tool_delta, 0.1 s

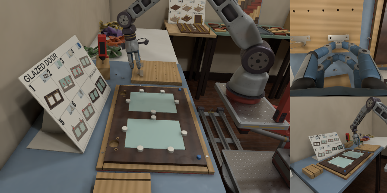R -26 468 1066, 20 98 -1, 0 -1 -100, 10, tips 18 -12 146, 18 13 146, -18 5 143, -18 -5 143. Base. Camera 1356, 3 53 85, 100 -5 0

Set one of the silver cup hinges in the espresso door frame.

R500512480500500500490t500521489i500470483m500479488r500521488 B500500500
